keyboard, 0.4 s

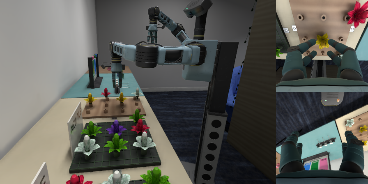R 114 -4 1293, 0 100 0, -29 0 -96, 112, tips 19 -66 131, 19 66 131, -19 66 131, -19 -66 131. L -122 246 917, 1 100 -1, -14 1 99, 29, tips 18 22 131, 19 -22 131, -19 -22 131, -19 22 131. Base. Camera 388, 1 30 95, 100 -2 0

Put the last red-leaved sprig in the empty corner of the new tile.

L> a48 f4 w77
